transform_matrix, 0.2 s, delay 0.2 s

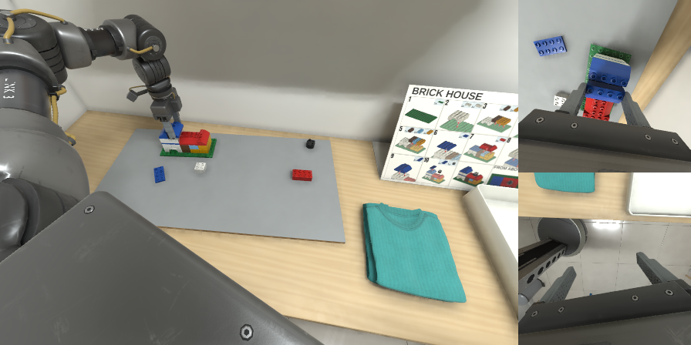R 313 -409 284, 0 0 -100, 61 -79 0, 110. L 475 607 108, 0 0 -100, 87 50 0, 62. Base. Head 32 51. Camera 115 40 612, 53 33 -78, 53 -85 0
right matrix: 0.792 0.610 -0.001 0.313 0.610 -0.792 -0.001 -0.409 -0.002 0.000 -1.000 0.284; gripper: 0.110
left matrix: -0.496 0.868 0.001 0.475 0.868 0.496 -0.003 0.607 -0.004 -0.001 -1.000 0.108; gripper: 0.062
base: 0.000 0.000 0.000
head: 0.558 0.891

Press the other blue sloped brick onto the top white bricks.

left matrix: -0.489 0.872 0.001 0.471 0.872 0.489 -0.004 0.614 -0.004 -0.001 -1.000 0.108; gripper: 0.053
